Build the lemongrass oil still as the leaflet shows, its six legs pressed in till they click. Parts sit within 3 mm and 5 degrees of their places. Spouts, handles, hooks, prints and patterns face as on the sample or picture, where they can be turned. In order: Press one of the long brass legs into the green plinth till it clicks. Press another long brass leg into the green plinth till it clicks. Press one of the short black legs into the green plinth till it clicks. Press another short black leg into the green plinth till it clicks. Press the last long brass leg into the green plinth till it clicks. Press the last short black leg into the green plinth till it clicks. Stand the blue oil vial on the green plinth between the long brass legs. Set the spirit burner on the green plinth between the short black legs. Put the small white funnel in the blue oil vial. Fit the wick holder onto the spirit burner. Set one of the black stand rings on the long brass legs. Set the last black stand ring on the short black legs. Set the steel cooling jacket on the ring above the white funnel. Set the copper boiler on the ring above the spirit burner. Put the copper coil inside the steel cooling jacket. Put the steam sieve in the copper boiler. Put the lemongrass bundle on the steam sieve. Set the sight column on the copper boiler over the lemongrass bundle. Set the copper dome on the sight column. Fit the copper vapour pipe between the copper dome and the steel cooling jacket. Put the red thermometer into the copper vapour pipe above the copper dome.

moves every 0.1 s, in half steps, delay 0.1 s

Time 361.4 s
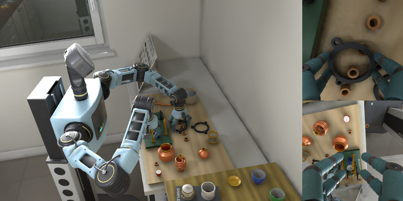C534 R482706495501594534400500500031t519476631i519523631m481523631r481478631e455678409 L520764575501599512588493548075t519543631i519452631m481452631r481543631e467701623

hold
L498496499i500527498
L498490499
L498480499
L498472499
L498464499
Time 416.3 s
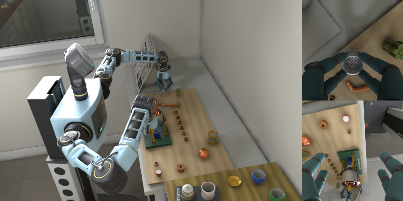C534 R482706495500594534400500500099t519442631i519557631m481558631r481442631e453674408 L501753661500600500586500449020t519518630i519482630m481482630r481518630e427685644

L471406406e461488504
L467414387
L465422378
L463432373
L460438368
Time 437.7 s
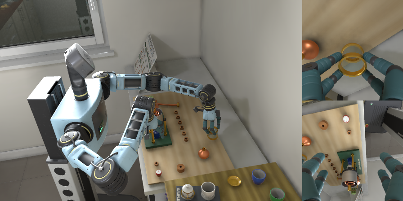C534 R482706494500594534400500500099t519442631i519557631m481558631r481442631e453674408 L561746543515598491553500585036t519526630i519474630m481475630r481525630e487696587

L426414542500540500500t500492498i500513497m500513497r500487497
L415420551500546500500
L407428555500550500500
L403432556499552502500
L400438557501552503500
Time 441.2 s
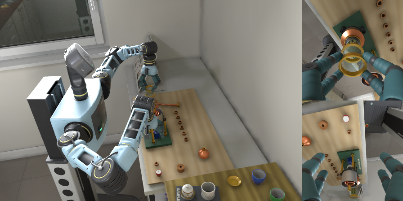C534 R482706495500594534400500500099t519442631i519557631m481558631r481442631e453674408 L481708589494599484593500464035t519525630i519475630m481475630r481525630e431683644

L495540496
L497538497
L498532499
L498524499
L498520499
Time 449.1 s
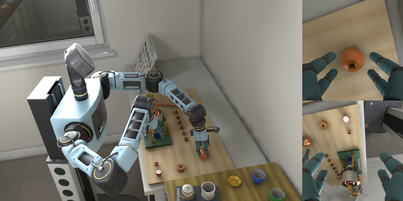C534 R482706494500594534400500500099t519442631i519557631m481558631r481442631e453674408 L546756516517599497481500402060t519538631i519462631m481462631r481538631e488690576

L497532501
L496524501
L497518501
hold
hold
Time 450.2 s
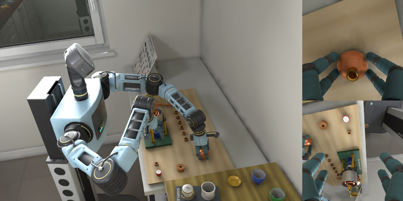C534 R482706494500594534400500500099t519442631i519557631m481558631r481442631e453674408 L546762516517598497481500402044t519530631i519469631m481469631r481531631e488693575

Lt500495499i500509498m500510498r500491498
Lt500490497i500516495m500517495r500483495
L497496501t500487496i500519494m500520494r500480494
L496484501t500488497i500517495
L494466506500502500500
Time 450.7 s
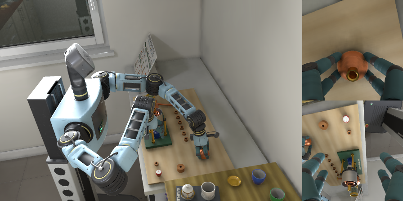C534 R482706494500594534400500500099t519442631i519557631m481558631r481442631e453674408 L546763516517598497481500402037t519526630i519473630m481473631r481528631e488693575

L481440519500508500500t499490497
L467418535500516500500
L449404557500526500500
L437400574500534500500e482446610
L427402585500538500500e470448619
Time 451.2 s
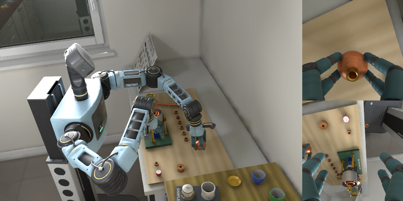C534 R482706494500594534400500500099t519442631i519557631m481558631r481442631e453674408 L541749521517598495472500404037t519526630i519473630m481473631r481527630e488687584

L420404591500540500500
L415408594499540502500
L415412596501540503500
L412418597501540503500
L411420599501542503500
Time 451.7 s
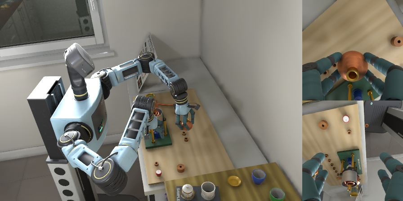C534 R482706495500594534400500500099t519442631i519557631m481558631r481442631e453674408 L525731539516598490448500415037t519526630i519473630m481473631r481527630e479679609

L409424600501542503500
L409426600501542503500
L408432602501540503500
L408434604502540501500
L405440605504540501500
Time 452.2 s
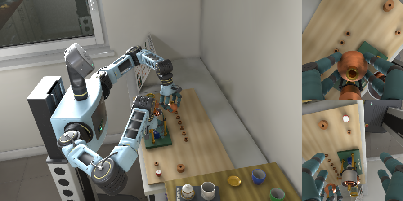C534 R482706495500594534400500500099t519442631i519557631m481558631r481442631e453674408 L508716559512598486426500433036t519526630i519474630m481473631r481527630e463677628

L402446606503542503500
L402456608503542503500
L402466606501540503500
L413488595501536503500
L426508580501530503500
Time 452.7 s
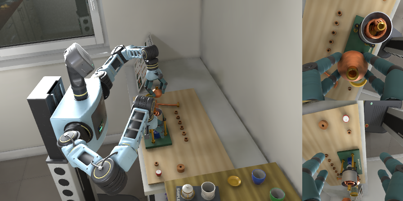C534 R482706495500594534400500500099t519442631i519557631m481558631r481442631e453674408 L489707580509598484410500455036t519526630i519474630m481473631r481527630e440680641

L447526556501522503500
L468534533501514503500
L482528515
hold
hold
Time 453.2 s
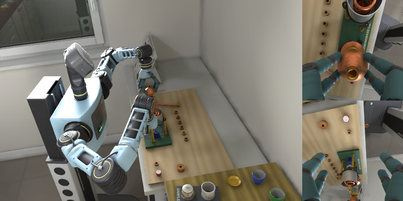C534 R482706495500594534400500500099t519442631i519557631m481558631r481442631e453674408 L481712589505598483406500467036t519526630i519474630m481473631r481527630e424685645

hold
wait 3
L499498497
L499498496
hold
hold
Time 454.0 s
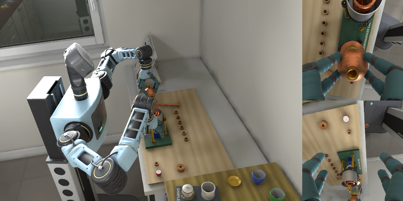C534 R482706495500594534400500500099t519442631i519557631m481558631r481442631e453674408 L481712589505598483406499467036t519526630i519474630m481473631r481527630e423685645

hold
hold
L496500501493500496500e486510504
L497500501488500492500e470516500
L497504501488500492500
L497508501
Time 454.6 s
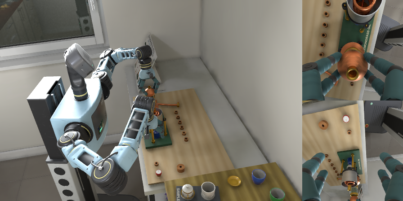C534 R482706495500594534400500500099t519442631i519557631m481558631r481442631e453674408 L481713589508598480406500467036t519526630i519474630m481473631r481527630e422686645

L496514499
L498516499
L498516499
L498514499
L496510499
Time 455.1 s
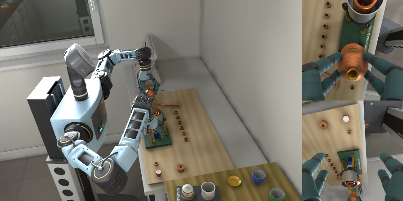C534 R482706495500594534400500500099t519442631i519557631m481558631r481442631e453674408 L481716589509597478406501467036t519526630i519474630m481473631r481527630e418688645

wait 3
Lt500495499i500509498m500510498r500491498
Lt500501500i500501500m500500501r500501500
Lt500502500i500498500m500498500r500502500
Lt500504500i500496500m500496500r500504500
Lt500508500i500491500m500492499r500508500
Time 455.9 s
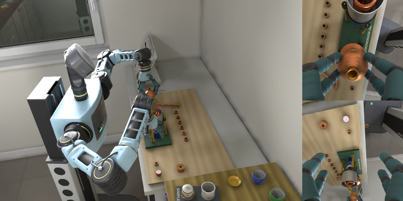C534 R482706495500594534400500500099t519442631i519557631m481558631r481442631e453674408 L481717589509597478406501467040t519528630i519472631m481471631r481530630e418688645

Lt499510501i500490500m500491500r500509500
L499500497t499506501i500493500m500495500r500506500
Li500497501r500502501
hold
hold
L498492499
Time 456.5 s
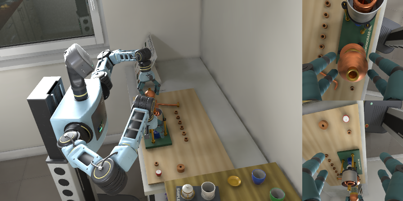C534 R482706495500594534400500500099t519442631i519557631m481558631r481442631e453674408 L481717589509597478406501467059t518537631i519462631m481463631r481537631e418688645

L498478499
L498462499
L496448499
L496452499
L496474499
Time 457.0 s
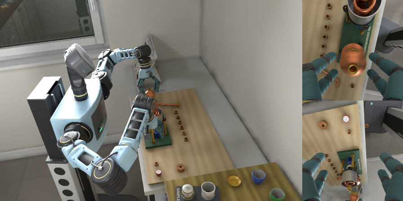C534 R482706495500594534400500500099t519442631i519557631m481558631r481442631e453674408 L481711589509597478406501467059t518537631i519462632m481463631r481537631e420687645

L498492499
hold
L498502499
hold
hold
hold
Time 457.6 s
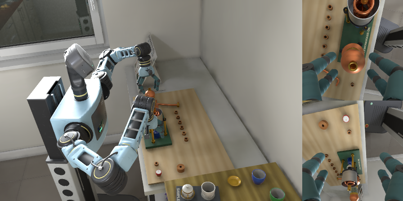C534 R482706495500594534400500500099t519442631i519557631m481558631r481442631e453674408 L481709589509597478406501467059t518537631i519462632m481463631r481537631e421687645

hold
Lt500504501i500496500m500495501r500504500
Lt500514502i500487501m500486502r500514501
Lt500522501i500478501m500477501r500523501
Lt500521499i500476499m500476499r500524499
Lt500515498
hold
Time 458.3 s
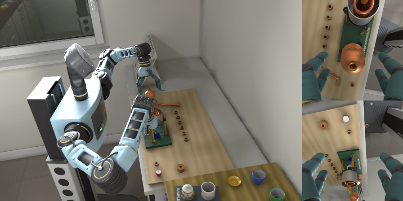C534 R482706495500594534400500500099t519442631i519557631m481558631r481442631e453674408 L481709589509597478406501467099t518558632i519443633m481443633r481557633e421687645

Li500496499r500504499
hold
R499498496 L499496497t501495500i500506500m500506500r500494500
R501498484 L504486495t501488500i500512500m500512500r500488500
R507498467500502500500 L511472491500498500500t500488500i500512500m500511500r500488500
R515500437500506500500 L529452484502492501500t500489500i500511500m500511500r500489500
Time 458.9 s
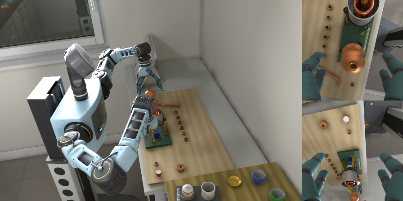C534 R482706494500594534400500500099t519442631i519557631m481558631r481442631e453674407 L481709589509597478406501467103t519560631i519440632m481440632r481560631e421686645

R522498410500510500500 L546436478504486501500t500489499i500511500m500511500r500489500
R529498385500514500500e429512448 L568436468506482502500t500488493i500511496m500511496r500489495e603456478
R533498367500516500500 L586446459508478503500t500487487i500511491m500511491r500489490e612448469
R535498360500518500500 L603474453508476503500t500484483i500515484m500515484r500483482
R536498356498518499500 L610504451508474503500t500487487i500515484m500515484r500485485
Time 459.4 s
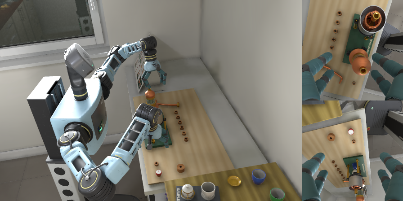C534 R487705477502594535400500507099t519442631i519557631m481558631r481442631e442677399 L491699585509598481409500459066t519539625i519458628m481458628r481542627e437680642

R536498356498520499500 L612536450508472503500t500491491i500512487m500512487r500489488
R536498358498518499500 L609560453508472503500t500492495i500508491m500508491r500491492
R534498364498518499500 L604578455508472501500t500493497i500508495m500508495r500492495
R530500375498516499500 L599590458508472501500t500498499i500504498m500504498r500498498
R523502400498512499500 L593600462508470503500t500498500r500496500
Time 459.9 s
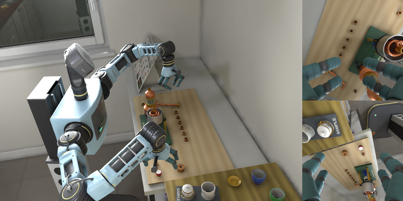C534 R495705449507594534402500519099t519442631i519557631m481558631r481442631e429680393 L513705575508599488418500443030t519522609i519475610m481475610r481524610e457675633

R516502427498508499500 L588606465506470502500t500499499i500502498m500502498r500498499
R510502457 L583610467506472502500t500496498i500505497m500505497r500495497
L579612468506472502500t500499499i500503499m500503499r500498499e561520438
L576614469505472504500t500498499i500504498m500504498r500496498
L574616470505472504500t500501501i500499501m500499501r500501501
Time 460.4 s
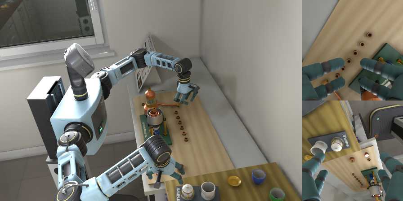C534 R499706434509594534403500525099t519442631i519557631m481558631r481442631e426681392 L531725568507600494431500428022t519519608i519480608m481480608r481519608e470679622

L573618472505472504500
L568620473505472504500r500502502
L562616475505474504500
L553606480506478502500
L541584484504484501500
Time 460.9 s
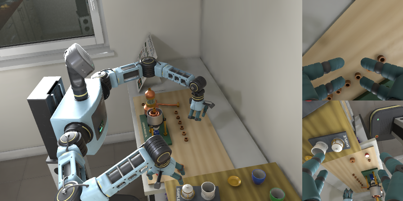C534 R499706434509594533403500525099t519442631i519557631m481558631r481442631e426681392 L546748562502600498446500416024t519520609i519480609m481480609r481520609e481686606

L527562490503490499500
L514538496501494498500
hold
hold
R497498501
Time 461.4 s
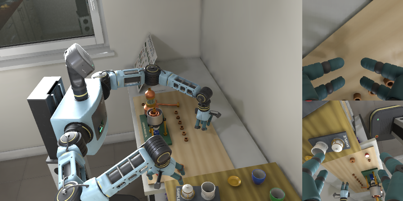C534 R499706434509594533403500525099t519442631i519557631m481558631r481442631e426681392 L552760560501600500453501412024t519520609i519480609m481480609r481520609e485692596

hold
L497500501
hold
hold
R497498503 L497500503
R498498506
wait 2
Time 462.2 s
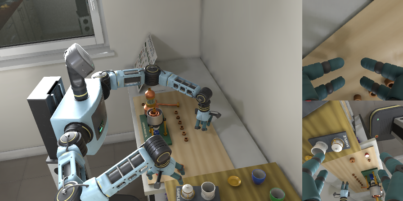C534 R499706434509594533403500525099t519442631i519557631m481558631r481442631e426681392 L552760560502600500453501412024t519520609i519480609m481480609r481520609e485692597

hold
hold
B498503503
B490510510
L496498505 B480520521
B470529531
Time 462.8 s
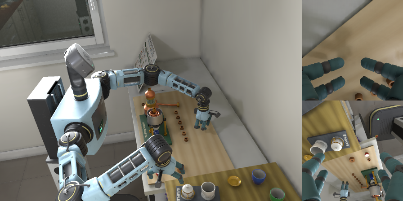C534 R499706436508594534403500524099t519442631i519557631m481558631r481442631e426681395 L551761563502600501454501411024t519520609i519480609m481480609r481520609e482692600

L491496512 B463536538
B459539542
B458540544
B460538541
R500502496 B466533535
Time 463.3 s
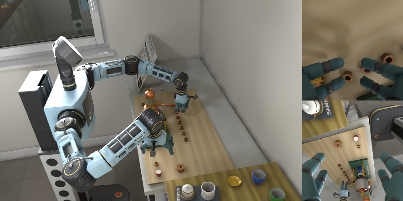C534 R490705474504594534400500510099t519442631i519557631m481558631r481442631e425681420 L523760606502600500467501406024t519520609i519480609m481480609r481520609e451692632

B474525528
B484515518
B494506507
hold
hold
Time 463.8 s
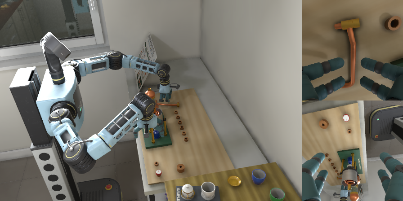C534 R482705495501594534400500501099t519442631i519557631m481558631r481442631e423681436 L503760630502600500476501403024t519520609i519480609m481480609r481520609e430692648

hold
hold
hold
hold
hold
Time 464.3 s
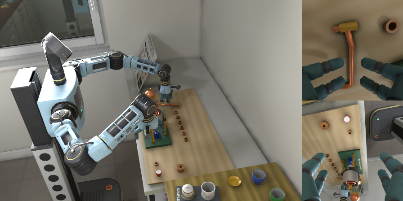C534 R483705494501594534400500501099t519442631i519557631m481558631r481442631e423681436 L504760629502600501475501403024t519520609i519480609m481480609r481520609e430692648

hold
hold
hold
L501504503
L505512503
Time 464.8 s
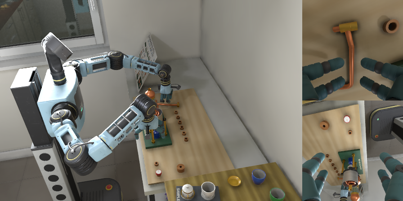C534 R483706494500594534400500501099t519442631i519557631m481558631r481442631e423681436 L504760629502600501475501403024t519520609i519480609m481480609r481520609e430692648

L505518503
L501520503
L499516502
L497510501498498499500
hold
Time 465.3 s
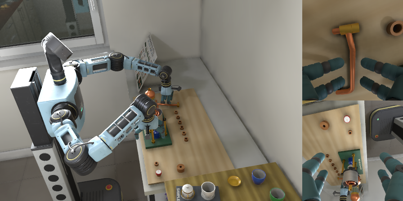C534 R483706494500594534400500501099t519442631i519557631m481558631r481442631e423681436 L505764629502600501475501403024t519520609i519480609m481480609r481520609e430693647

hold
L497498501500500500500
hold
L497500501
L497510501
L497520501
L497526501
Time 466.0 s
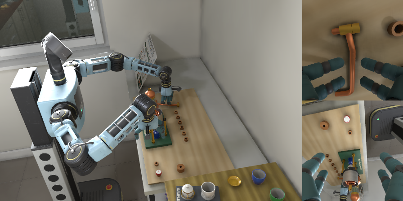C534 R483706494500594534400500501099t519442631i519557631m481558631r481442631e423681436 L505765629502600500476501403024t519520609i519480609m481480609r481520609e430694647

L497528501
L497526501
L497520501
L497512501
hold
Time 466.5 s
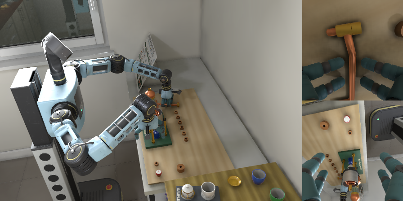C534 R483706494500594534400500501099t519442631i519557631m481558631r481442631e423681436 L505770629502600500476501403024t519520609i519480609m481480609r481520609e431696645

hold
hold
Lt500495500i500505500m500505500r500495500
hold
Lt500495500
Lt500495500i500505500m500505500r500495500
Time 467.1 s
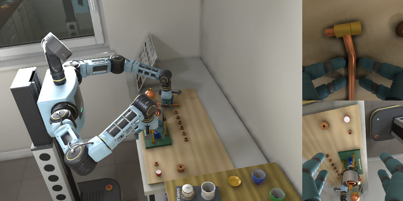C534 R483706494500594535400500501099t519442631i519557631m481558631r481442631e423681436 L505770629501600500476501403017t519516609i519483609m481483609r481517609e431697645

Lt500495500
Lt500495500i500504500m500504500r500496500
Lt500500501m500504500r500496500
Lt500501500i500499500m500499500r500496500
Lt500498499i500503499m500502499r500498499
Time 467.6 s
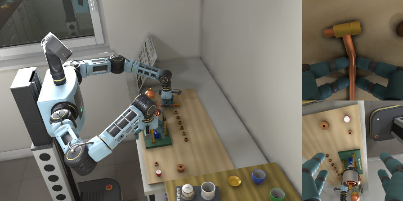C534 R483706494500594535400500501099t519442631i519557631m481558631r481442631e423681436 L505770629502600500476501403008t519511610i519487609m481488609r481511609e431697645

Lt500493496i500509495m500508495r500493495
Lt500490493i500514490m500514490r500488491
Lt500490492i500515488m500515489r500487489
L497492501
L497478501m500513490
L497452501r500488490
L497422501
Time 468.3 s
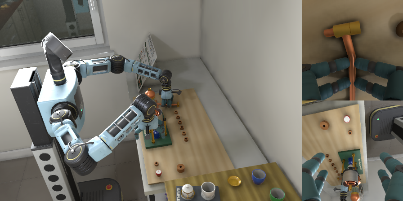C534 R483706494500594534400500501099t519442631i519557631m481558631r481442631e423681436 L505770629502600500476501403004t519509608i519489608m481489608r481510608e431696645

L499392502
L497372501
L496368500
L496376500
L493390493494494501500
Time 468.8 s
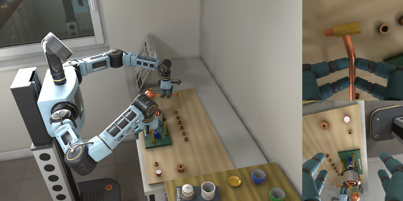C534 R483706494500594535400500501099t519442631i519557631m481558631r481442631e423681436 L505750629502600500476501403004t519509608i519489608m481489608r481510608e430688649

L491406485484484502500
L487420475477474502500
L485432471471468500500
L485440469469464499500
L485442469466464497500
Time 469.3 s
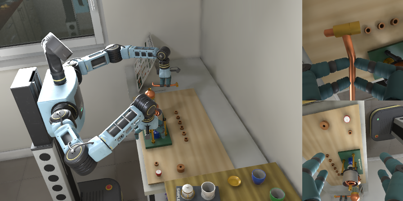C534 R483706494500594535400500501099t519442631i519557631m481558631r481442631e423681436 L504731626502600491487491401004t519509608i519489608m481489608r481510608e428681651

L485446469467462495500
L485446469467462493500
L484446466468462491500
L482446465466462490500
L482448465467462488500
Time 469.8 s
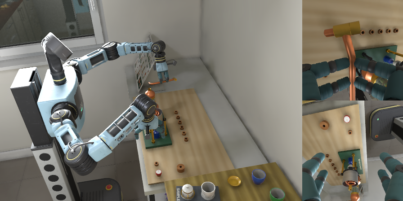C534 R483706494500594535400500501099t519442631i519557631m481558631r481442631e423681436 L501720618511595471512469406004t519509608i519489608m481489608r481510608e423680658

L482448465468464487500t500492494
L482450465469464485500
L481450464470464483500e454498537
L480450461471462482500e454494534
L480450461473462480500
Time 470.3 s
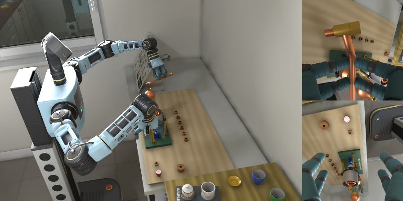C534 R483706494500594535400500501099t519442631i519557631m481558631r481442631e423681436 L499710611530585457531449420004t519509608i519489608m481489608r481510608e414681666

L479452458473462480500
L479452458472464477500
L479454458475464477500
L481454456476462475500
L480456454479462474500
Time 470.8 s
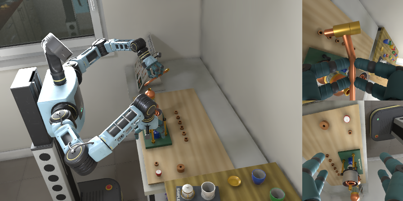C534 R483706494500594534400500501099t519442631i519557631m481558631r481442631e423682436 L496700603554571454541431441004t519509608i519489608m481489608r481510608e406679671

L478456453480462473500
L478458450481464471500
L478460450482464469500
L479462448485464469500
L478464445486462467500
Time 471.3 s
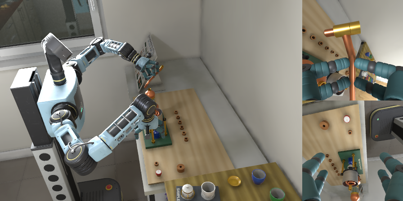C534 R483706494500594534400500501099t519442631i519557631m481558631r481442631e423682436 L493692594576553463539417461004t519509608i519489608m481489608r481510608e404678672

L478468443487462468500
L477474440488462466500
L478484438490462465500
L480500439492462464500
L479518444494462465500e587498409
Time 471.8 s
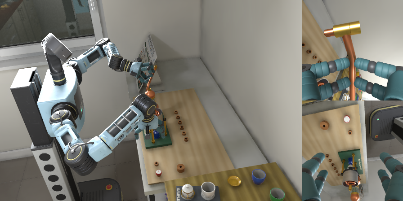C534 R483706494500594534400500501099t519442631i519557631m481558631r481442631e423682436 L490686583593532482528407476004t519509608i519489608m481489608r481510608e415677665

L481536452494462465500e574442393
L483548463496464466500e558398378
L488554478500466467500e544394369
L494552491501470472500e535426380
L496548500503478481500e526462405
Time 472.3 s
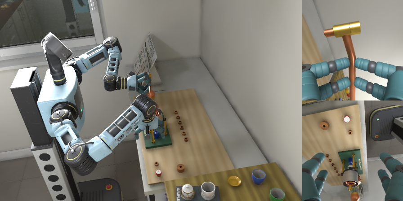C534 R483706494500594534400500501099t519442631i519557631m481558631r481442631e423681436 L487693573599509506510402484004t519509608i519489608m481489608r481510608e429666644

L498538503501486487500e518484435
L498524503502492494500
hold
hold
hold
